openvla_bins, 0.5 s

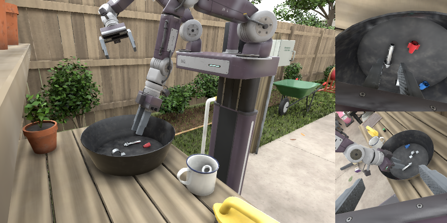R -202 -260 812, 35 84 -41, -94 31 -14, 110. L -116 70 728, -36 93 10, 55 30 -78, 30. Camera 386, 3 -94 -34

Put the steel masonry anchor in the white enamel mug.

128 128 128 128 128 128 255 126 129 129 128 128 128 70
